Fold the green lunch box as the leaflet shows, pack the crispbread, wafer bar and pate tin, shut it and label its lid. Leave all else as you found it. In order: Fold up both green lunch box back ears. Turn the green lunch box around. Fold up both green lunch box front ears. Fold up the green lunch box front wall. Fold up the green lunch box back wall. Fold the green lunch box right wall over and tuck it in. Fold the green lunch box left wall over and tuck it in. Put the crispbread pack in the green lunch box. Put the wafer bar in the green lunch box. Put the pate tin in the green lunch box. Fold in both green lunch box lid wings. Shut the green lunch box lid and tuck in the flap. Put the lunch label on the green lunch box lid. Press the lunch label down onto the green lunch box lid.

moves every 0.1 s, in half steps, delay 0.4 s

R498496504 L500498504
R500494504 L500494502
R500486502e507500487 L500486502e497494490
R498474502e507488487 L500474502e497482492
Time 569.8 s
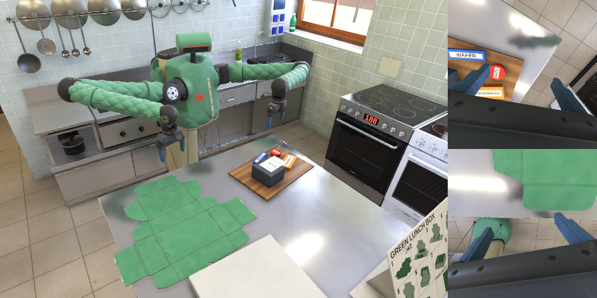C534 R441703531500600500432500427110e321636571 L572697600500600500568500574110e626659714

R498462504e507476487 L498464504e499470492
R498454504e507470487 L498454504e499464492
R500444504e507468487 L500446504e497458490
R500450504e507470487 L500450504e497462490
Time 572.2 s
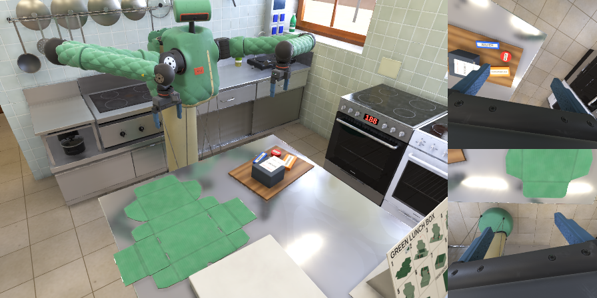C534 R441657531500600500432500426110e321592572 L572651600500600500568500574110e626615714

hold
hold
hold
L498496504
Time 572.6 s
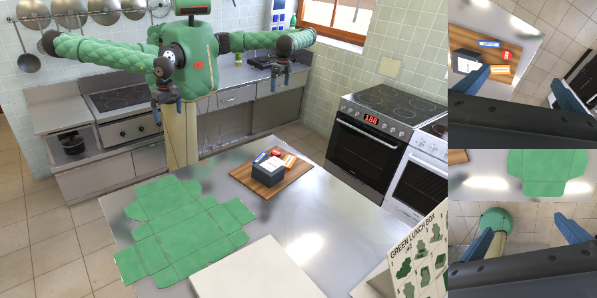C534 R441651531500600500432500426110e321583571 L572645601500600500568500574110e626607714

hold
B502500495
B506500486
B511501475
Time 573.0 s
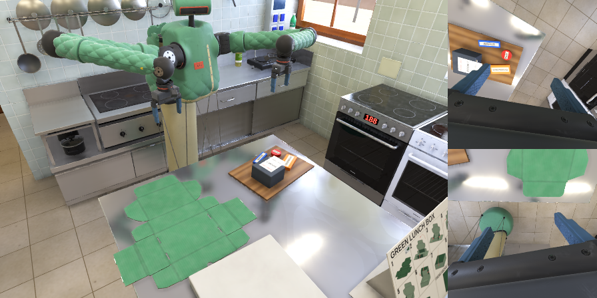C534 R441651531500600500432500426110e321583571 L572645600500600500568500574110e626607714

B516501464
B520501454
B524500446
B527500439
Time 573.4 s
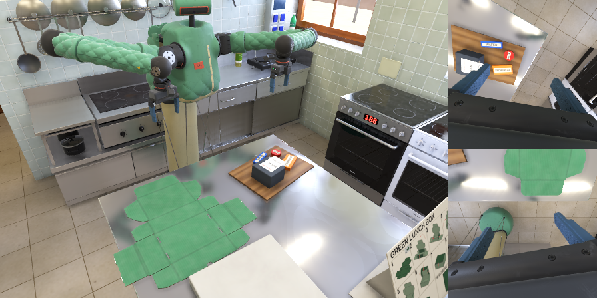C534 R437651530500600500430500428110e319583573 L570645597500600500570500572110e627607710

B530500432
B533500423
B535500420
B536500416
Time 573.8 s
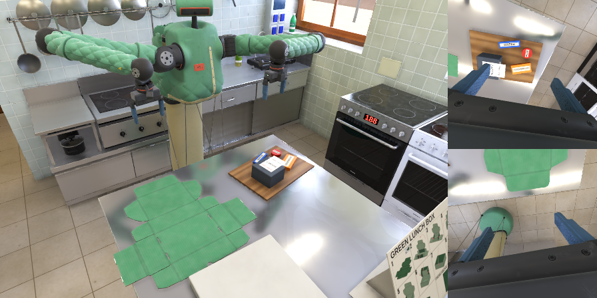C534 R415651526500600501420500440110e305584588 L557645570500600500580500560110e631607672

B536500417
B537499415
B537499415
B535500419
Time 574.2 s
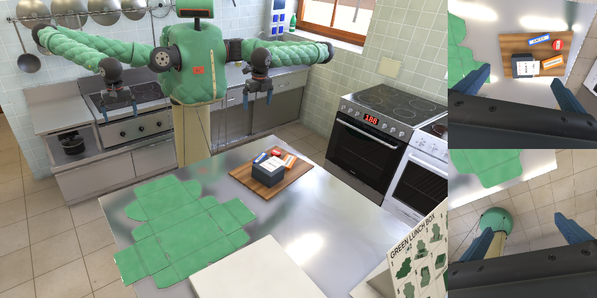C534 R383651527500600500408500460110e289584613 L531645538500600500592500540110e626607620

B533500424
B531500429
B528500436
B524501445
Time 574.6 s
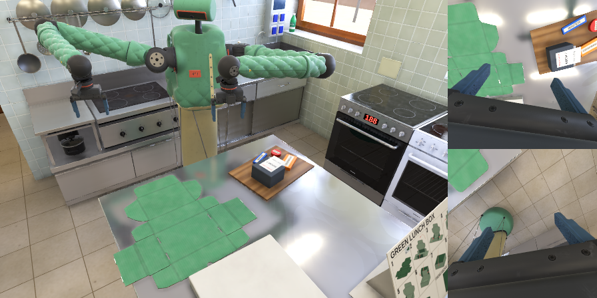C534 R350651536500600500402500483110e280583641 L497645511500600500598500517110e608607569

B520501453
B516500464
B512500473
B507500484
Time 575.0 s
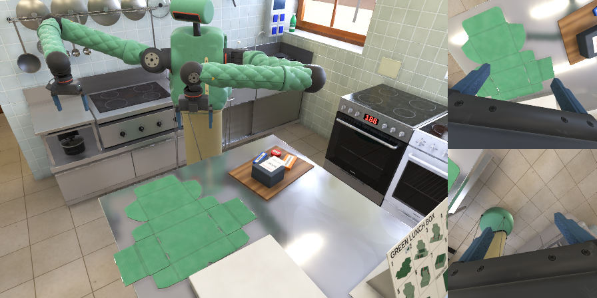C534 R329651547500600500400500499110e277583660 L470645498500600500600500501110e592607540

hold
hold
hold
hold
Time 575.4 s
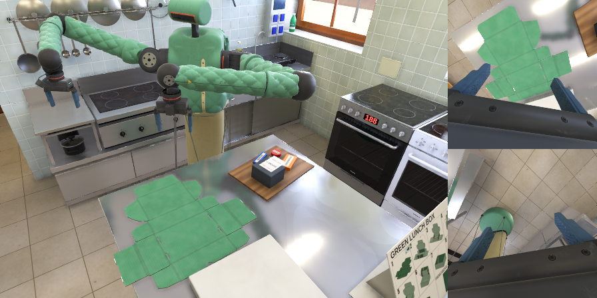C534 R317651555500600500400500509110e277583675 L452645492500600500600500491110e575607518

L500498500
hold
hold
hold
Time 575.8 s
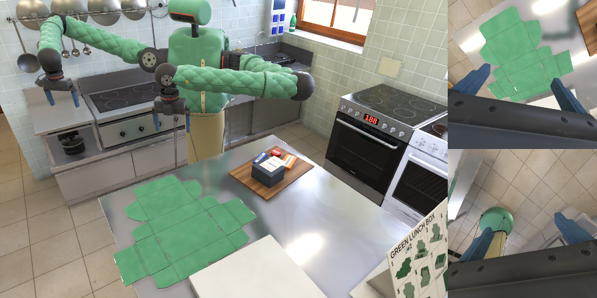C534 R317651555500600500400500510110e277583675 L452645492500600500600500490110e575607518

hold
L531496486490506497500
L560494464477512492500
L592488445467520484500
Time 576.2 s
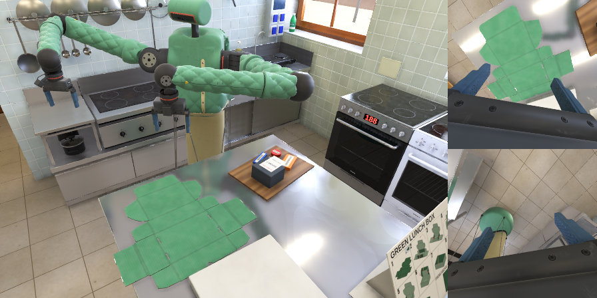C534 R317651555500600500400500510110e277584675 L452645492500600500600500490110e575607518

L614480436460526477500e561474534
L627474431460532473500e567470541
L627472433466534468500e567474543
L628472437473538464500e563480544
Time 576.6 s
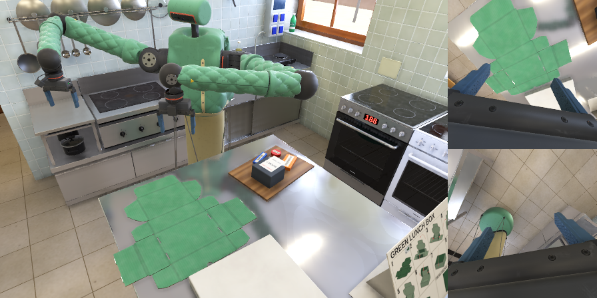C534 R317651555500600500400500510110e277583675 L462644485506599486598492483110e582605521

R500498502 L628470437479540461500e559484544
L626472439487542459500e557488544
L628470439493544456500e557490546
L626472441499544458500e551492544
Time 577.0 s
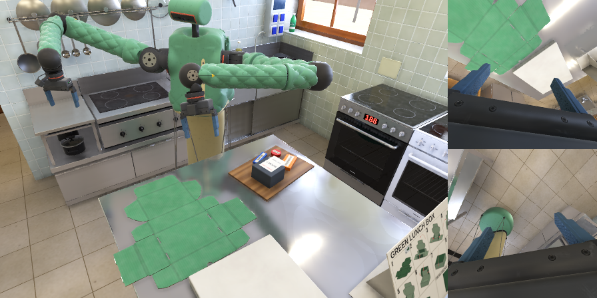C534 R317651555500600500400500510110e277583675 L488639471520590460587465465110e598599532

L624470441503542460500e547492543
L624470439507544459500e545496543
L622468441509542463500e539498539
L622468443514542467500e539502539
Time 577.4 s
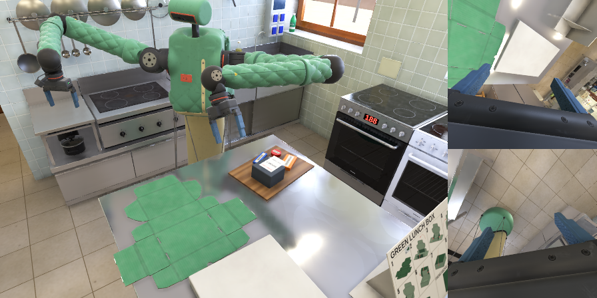C534 R317651555500600500400500510110e277584675 L510635460529581449563443447110e608597540

L622466445514542469500e537500539
L619468449514540473500e533502536
L621468451516540477500e528504532
L623468453519540481500e526506530
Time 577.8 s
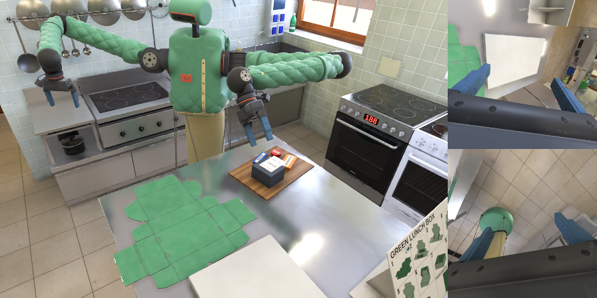C534 R317651555500600500400500510110e277584675 L536629447534575444527435429110e619596550

L623470457521540484500e520506523
L623472457521538486500e513506515
L625474457521538488500e504502506
L621474455521538490500e496500494
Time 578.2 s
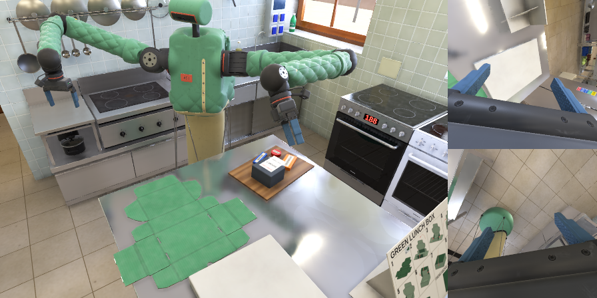C534 R317651555500600500400500510110e277584675 L561623436531576443493442419110e628596560

L617470455521538490500e487496485
L615468452519538491500e476490472
L614468448517536491500e465488460
L614466446515534491500e454486449
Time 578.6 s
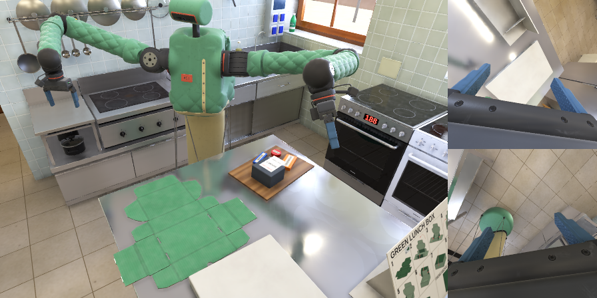C534 R317651555500600500400500510110e277584675 L586618427523583448465457416110e632597565

L613466448513534491500e443486438
L615466450511536489500e433482433
L613468454509536487500
L596472467507532487500
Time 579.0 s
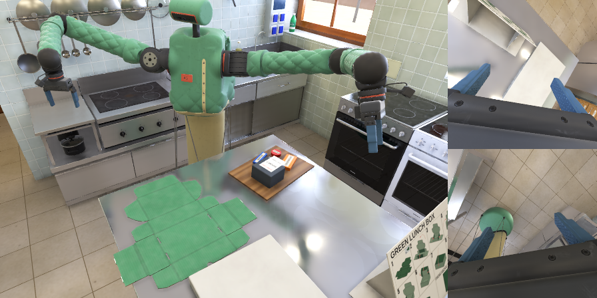C534 R317651555500600500400500510110e277584675 L614611415514589456439473425110e627595560

L573480481505524490500
L544488493502514494500
L516494501
hold
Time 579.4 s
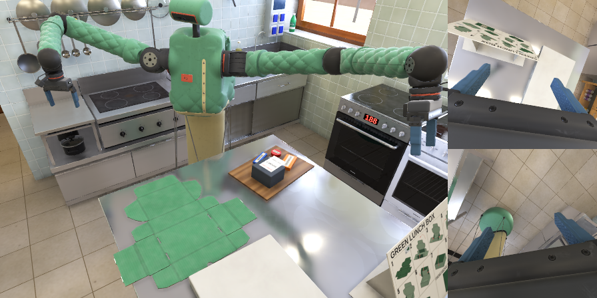C534 R317651555500600500400500510110e277584675 L635606406510591460423482439110e618592551

L498496504500500498500
hold
R498500500498502500460 L492500503500500500460
R495506490490508499460 L472508506504502500460
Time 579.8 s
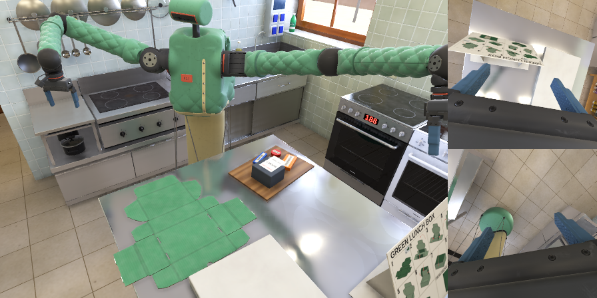C534 R317651555500600500400500510110e277583675 L643604404510591461417485446110e611591545

R494512478478514496460 L445520514508504497460
R498518466463518487460 L413536522512506497464e508512505
R503520456452518475473 L390550532514506497500e515516511
R511518455447510466500 L377556541516508497500e513518507
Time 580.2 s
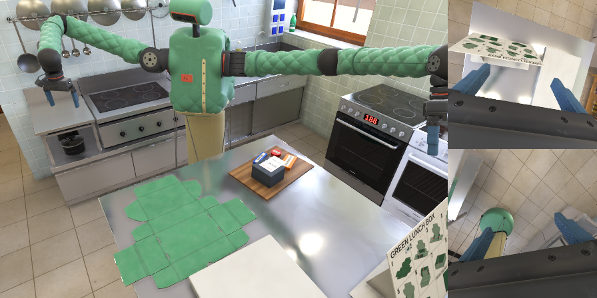C534 R317652554500600498401501512109e277584676 L640605404510592462417487446096e611591545

R517518459447500462500 L377560543516508497500e506518502
R519514461445494462500 L377560541514508497500e500514494
R519512461445494464500 L379560539512508497500e495514488
R515516455441500466500 L377560539512508497500e493518488
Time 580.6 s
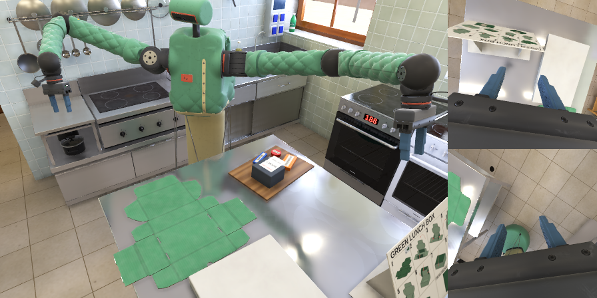C534 R318656545514594468404521520060e278586685 L620615409511595469414494449060e617594549

R510522449442506470500 L382558539512508497500e487514483
R514534443446510476500 L380558537510508497500e480512477
R519546436454514479500 L380556535508508497500e476510474
R529550432465512485500 L380556535508508497500e472510470
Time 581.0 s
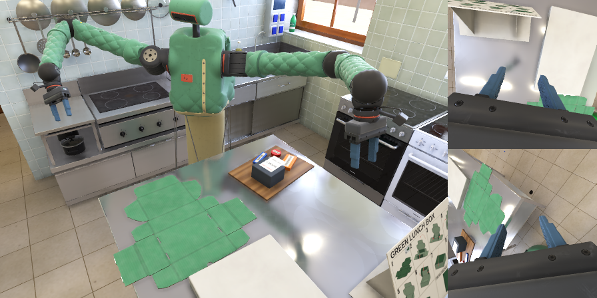C534 R321659538535572441412547505060e278592692 L598626416512596476412500453060e619596551

R539550429475506490500 L378558535508508497500e467512466
R543544431486500495500 L382558535506508498500e465514464
R545540429490494499500 L380558537504510498500e461514461
R543534425496488502500 L382556537504510498500e457512459
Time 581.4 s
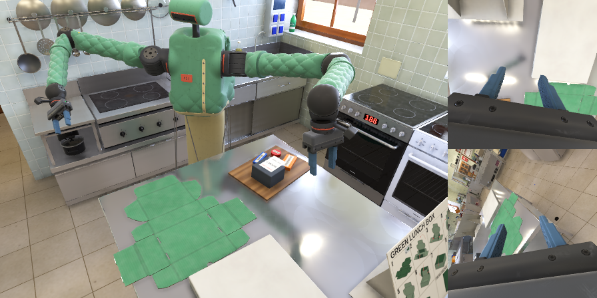C534 R324667525540540417421561492060e275607690 L573638423514597482409505458060e618598549

R536526421500484506500 L384556538504508498500e453512457
R530528420505480510500 L383556541504508500500e449514456
R524526416507476512500 L381556541504508500500e445518454
R520524416511472511500e506570387 L384556538504508502500e440520452
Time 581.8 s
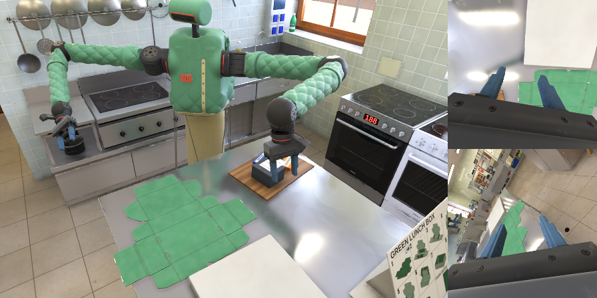C534 R334677507543530415424562483060e269625669 L544652430516598484407509465060e611600542

R522524416515470513500 L383558541504508502500e436522450
R526534420521468515500 L381558541504510504500e432524451
R533536423527466516500 L379556541504510504500e426526449
R541546435538466519500 L381554541506508506500e422530450
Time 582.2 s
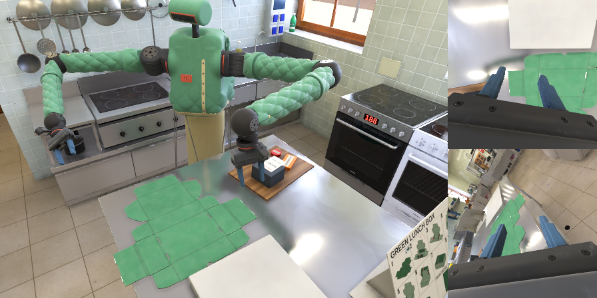C534 R339683489554538425423558473060e268635648 L520664437516598486405511471060e602602534

R546550443542470523500 L382554539507508508500e424534453
R547552450546478531500 L382556539507508510500e423538456
R543550457549484539500 L380556539507508512500e417540456
R531538462545492545500 L379554539507508512500e415546458
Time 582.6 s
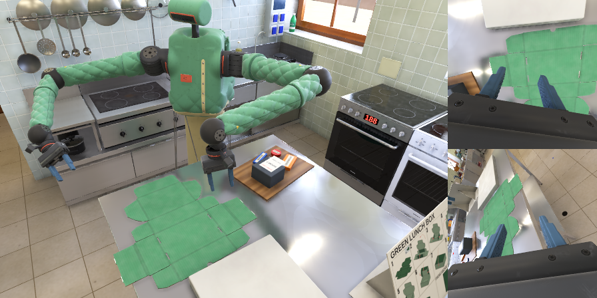C534 R345692473565557449424556466060e273647623 L494677445513599489403510477060e590606525

R521528464544500551500 L377554541507508512500e411548460
R508512465536508554500 L379552541507508514500e411550464
R500498466530512556500 L383554541507508514500e413558468
R492486469522514551500 L398544537505508514500e422554474
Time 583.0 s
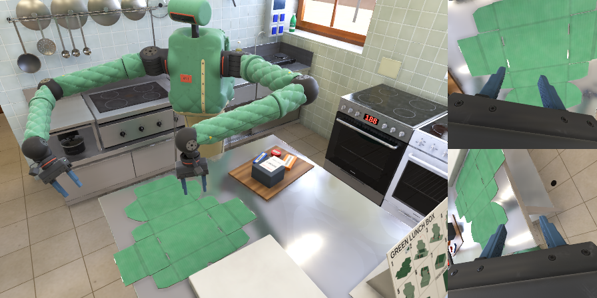C534 R353702464555580477417548471060e280648601 L472688451507600493402505482060e580611520

R492480475513512541500 L422534532505506510500e434542481
R495488490506508524500 L459518519502504506500
R500488498 L485502509500502504500
R500496504500500502500
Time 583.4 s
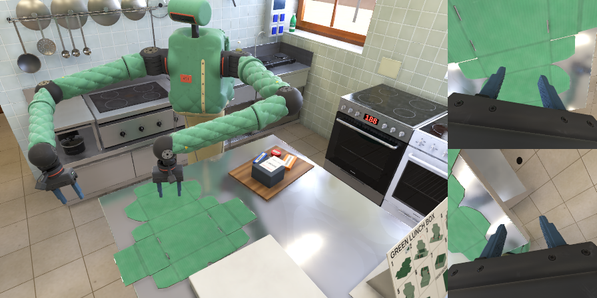C534 R354704455517599498402516487060e295639574 L444700460497600498401497489060e561621512

hold
hold
L504498500
R504496502
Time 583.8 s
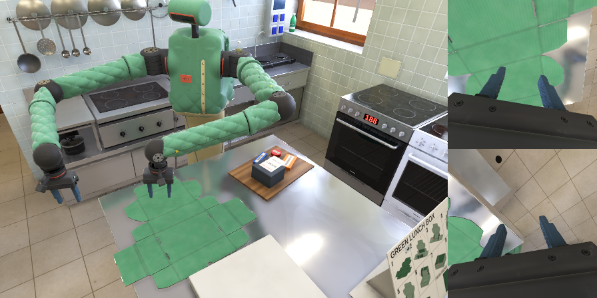C534 R353703454506600500401506491060e297637570 L439703462494600499401494491060e558623511

L506496502
L504494502
R502494504 L504494502
hold
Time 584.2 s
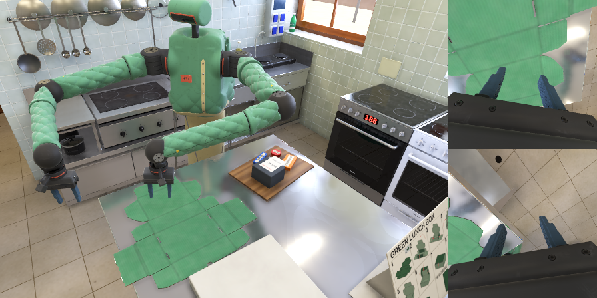C534 R353703453506600500401506490060e298637570 L439703462494600499401494491060e558624511

hold
B499498503
B496492513
B492482527
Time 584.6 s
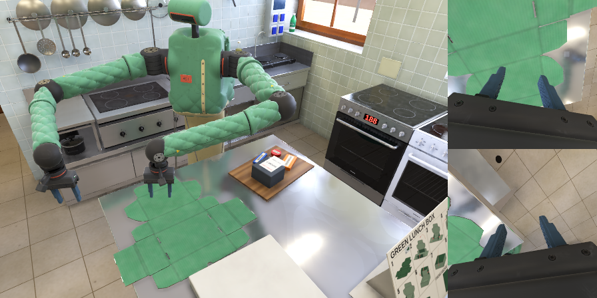C534 R353703454506600500401506490060e297637570 L439703462494600499401494491060e558623511

B488472542
B484463556
B481456567
B479451573
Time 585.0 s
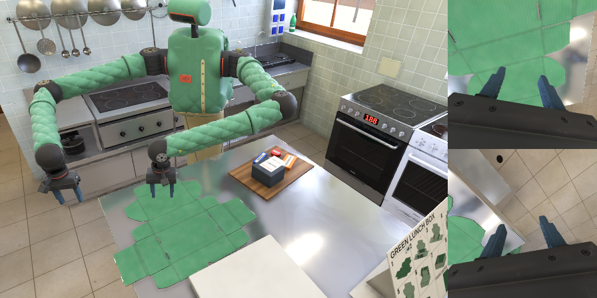C534 R358703451506600501401506487060e298637566 L444703462494600499401494487060e560623516

B479450574
B480451573
B482455569
B483460561
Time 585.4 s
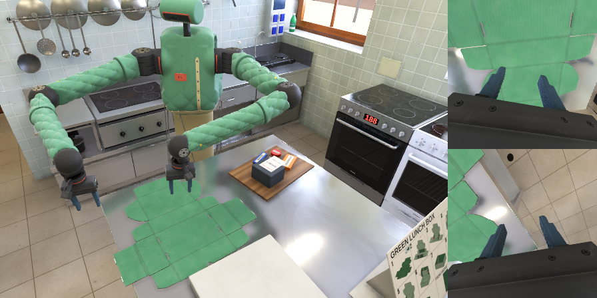C534 R381702444506600502405506469060e301637546 L464702471494600498405494469060e569623544

B486468550
B489477537
B495488518
hold
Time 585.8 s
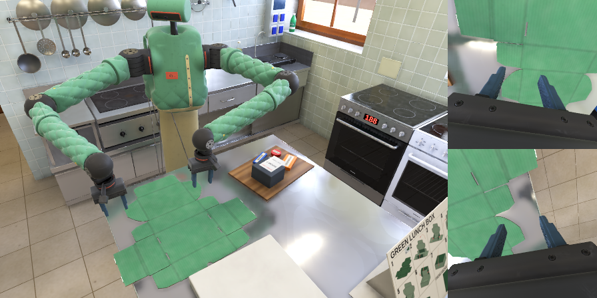C534 R407703440505600503413506451060e311637525 L483703482495600497413494452060e573624575

hold
hold
hold
hold
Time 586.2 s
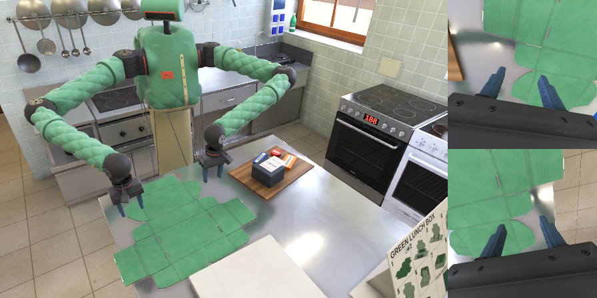C534 R417702441505600503416506445060e314637518 L490702488495600496416494446060e573624587

hold
hold
hold
hold
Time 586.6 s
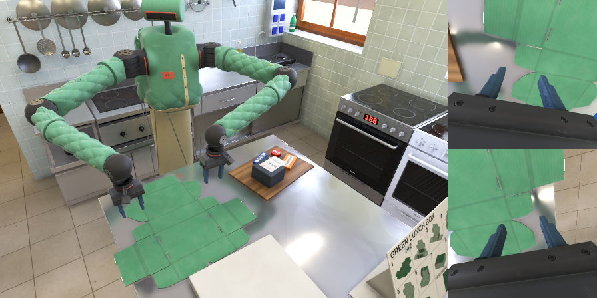C534 R417703440505600503416506445060e314637518 L490703487495600497416494446060e573623586

R502518502 L502518504
R500540502 L500542504
R498566502 L498566504
R498578502 L496576502e481550485
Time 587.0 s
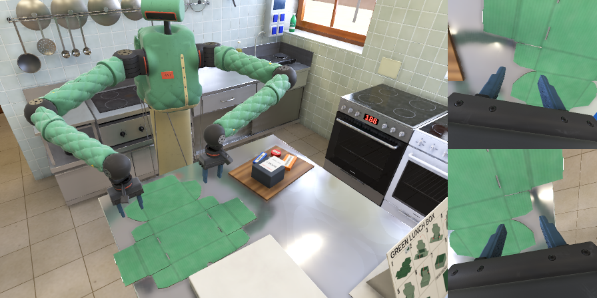C534 R417703440505600503416506445060e314637518 L490703487495600497416494446060e572623586

R500584502 L498584502e477552482
R500582504e531540492 L498582502e477552482
R502564504 L500566504e479548485
R502542502 L500544504
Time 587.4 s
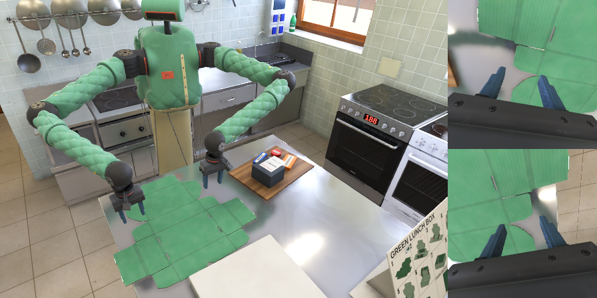C534 R417713440505600503417506445060e315641518 L490713488495600497416494446060e572628586

R502518504500500500500 L502520504
L502506504
R500496504
hold
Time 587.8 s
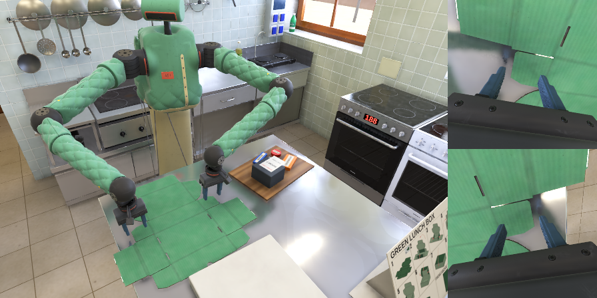C534 R417730440505600503416506445060e317648518 L489730487495600497416494446060e569637584

hold
hold
R502494502 L500496504
L498496504
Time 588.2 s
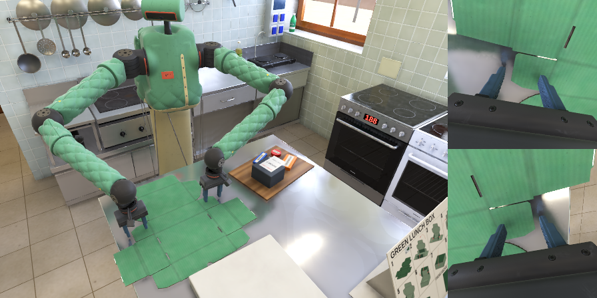C534 R417731440505600503416506445060e317648518 L489731488495600497416494446060e569638584

hold
hold
hold
R504510506 L498510500
R509522507 L494522496
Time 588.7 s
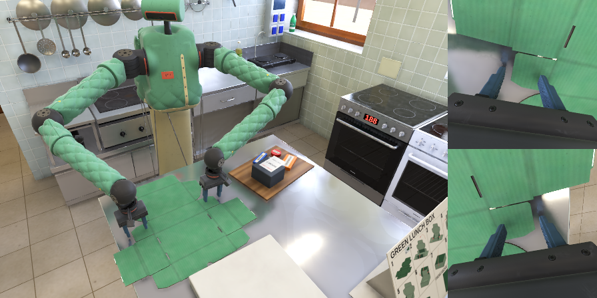C534 R417730440505600503416506445060e317648518 L489731488495600497416494446060e569638584

R513520511 L490518495
R515504511 L487504493
R515500511 L488500495
R511498509 L492498499
R511488507 L494490498
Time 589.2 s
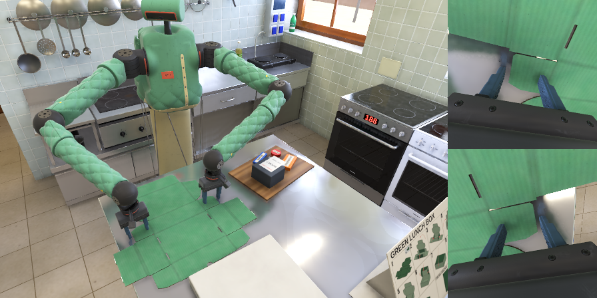C534 R418734441505600504416506445060e318650518 L488734487495600497416494446060e568640583

R513476509 L492476499
R521450517 L481450491e481486483
R528436520 L475434490498500504500e481478483
R506454506505500490500 L494452502493500511500
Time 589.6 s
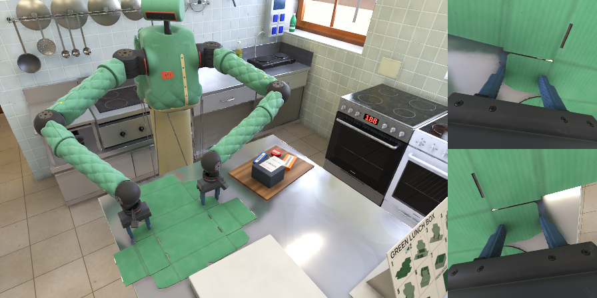C534 R419734442504600503416505446062e319650518 L487734486496600497416495446061e566640582

R477494488511500483500 L524494522489500517500
R456528475515500479500 L546530531487500521500
R466536478513500481500e504532504 L540538525487500519500
R498530498 L508530505
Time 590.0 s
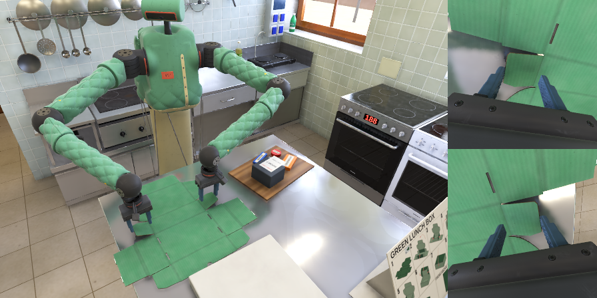C534 R421724443506600503417506445060e318646518 L485724485494600496416493446060e567635582

R523516518502500496500 L475516488e472522478
R532502524 L462502481500500502500e459512465
R525494518500500498500 L473496486498500502500
R519478515505500492500 L483480491493500511500
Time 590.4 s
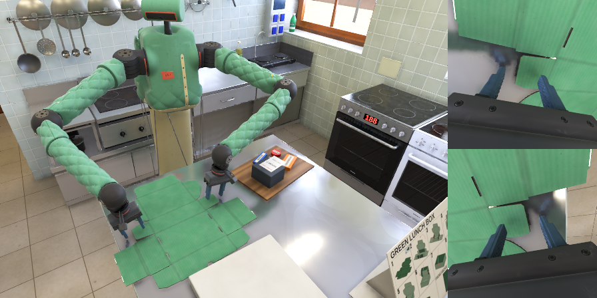C534 R415731439517598511418520447060e315651520 L491731489483598489418480446060e577643591

R519464515511500483500 L490466495487500519500
R530456522511500481500 L479456489487500519500
R542456529509500485500 L462456481491500513500
R553464536 L448460470
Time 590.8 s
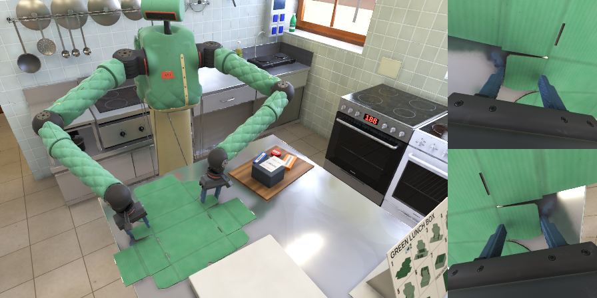C534 R419731442519597513418523447062e316652519 L486731485481597487419477447062e574643589

R559470538e535500483 L439468464498500504500e447500454
R561484540502500498500e539504483 L439484464498500504500e445508456
R561498540504500496500e541514485 L443500466496500504500e443520458
R553516536504500496500 L452518471496500504500e450532468
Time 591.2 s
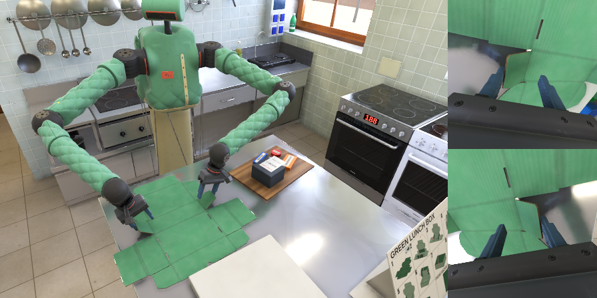C534 R425723446528594518421533449060e315652520 L481723482472594482421467448060e575644590

R542530531502500496500 L460530479496500504500e452536469
R530536522 L473536486
R517534513 L485532491498500502500
R507520508 L494520496
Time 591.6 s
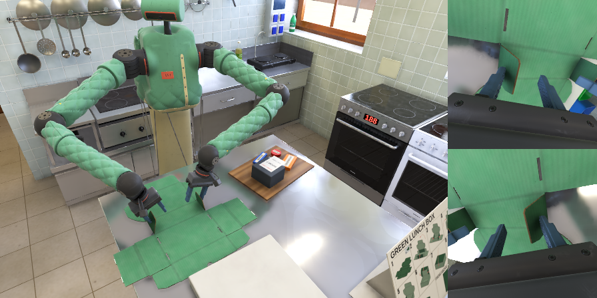C534 R438722454530593520422536449060e320652518 L468722473470593480422464449060e564644581

R500506504 L500506504
R492482497498500502500 L511480509502500496500
R479460489496500506500 L523458518504500494500
R458444475493500513500 L540444529507500487500
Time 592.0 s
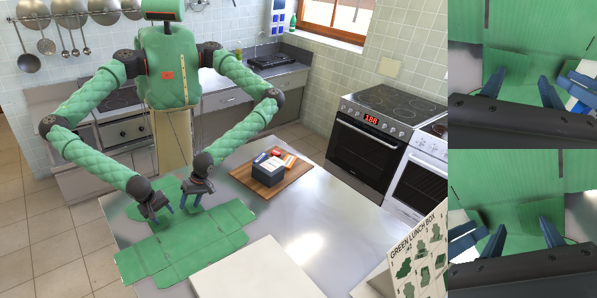C534 R442729457531593520422537449060e322656518 L464729471469593480422463449060e560649578

R446446470489500517492e503464492 L555442538511500483500e516454505
R450464468486500523500 L555426540511500485500e519446509
R462488475482500527488 L551416538507500489500e521446511
R477510482480500530500 L552426552505500490500
